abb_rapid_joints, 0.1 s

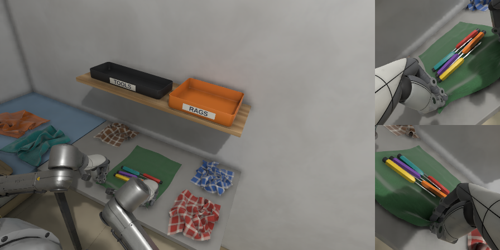R joints 19 29 -57 123 -2 -88 62, 497 -92 19, 2 1 -100, 100 8 2, 0, tips 18 44 132, 25 59 134, 7 58 134, -11 55 132. L joints 17 30 -52 127 0 -89 57, 494 111 37, 2 0 -100, -99 11 -2, 0, tips 18 -45 135, 27 -49 134, 8 -54 136, -12 -51 131. Torso joints 761. Base. Camera 62 -352 752, 78 25 -57, 38 -91 13
T_ROB_R: MoveAbsJ [18.5,29.2,-56.6,123.2,-2.1,-87.6,62.4], vmax, fine, tool0;
T_ROB_R: g_MoveTo 0.0;
T_ROB_R: Set_thumb [17.6,43.8,132.3];
T_ROB_R: Set_index [24.5,59.0,134.3];
T_ROB_R: Set_middle [6.5,57.9,134.3];
T_ROB_R: Set_ring [-11.0,55.0,131.5];
T_ROB_L: MoveAbsJ [16.8,30.0,-52.4,126.9,-0.3,-89.4,57.4], vmax, fine, tool0;
T_ROB_L: g_MoveTo 0.0;
T_ROB_L: Set_thumb [17.5,-44.6,134.5];
T_ROB_L: Set_index [27.1,-48.6,133.8];
T_ROB_L: Set_middle [7.6,-54.5,136.3];
T_ROB_L: Set_ring [-11.6,-51.3,130.9];
Set_torso [760.6];
Set_base [0.0,0.0,0.0];

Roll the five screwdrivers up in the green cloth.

T_ROB_R: MoveAbsJ [19.2,29.1,-56.0,124.4,-1.3,-89.2,62.0], vmax, fine, tool0;
T_ROB_R: Set_thumb [18.5,54.4,128.3];
T_ROB_R: Set_index [23.2,52.6,132.3];
T_ROB_R: Set_middle [6.2,55.9,133.3];
T_ROB_R: Set_ring [-11.0,54.9,131.5];
T_ROB_L: Set_thumb [20.5,-73.4,121.1];
T_ROB_L: Set_index [20.4,-37.8,128.9];
T_ROB_L: Set_middle [5.7,-42.8,130.2];
T_ROB_L: Set_ring [-11.6,-51.1,130.9];
